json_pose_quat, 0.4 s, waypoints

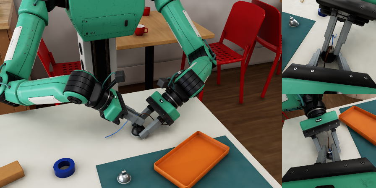R 647 -76 903, 12 76 -64, 99 -15 1, 16. L 647 -74 865, 5 -82 -56, -100 -6 0, 49. Camera 1302 -341 1415, -79 33 -52, 38 92 0
{"right": {"position": [0.647, -0.076, 0.903], "rotation": [0.277, -0.684, -0.592, -0.325], "gripper": 0.016}, "left": {"position": [0.647, -0.074, 0.865], "rotation": [0.320, 0.642, -0.608, 0.340], "gripper": 0.049}}

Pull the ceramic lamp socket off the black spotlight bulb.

{"right": {"position": [0.648, -0.076, 0.907], "rotation": [0.275, -0.684, -0.592, -0.326], "gripper": 0.000}, "left": {"position": [0.647, -0.074, 0.861], "rotation": [0.317, 0.642, -0.610, 0.340], "gripper": 0.041}}
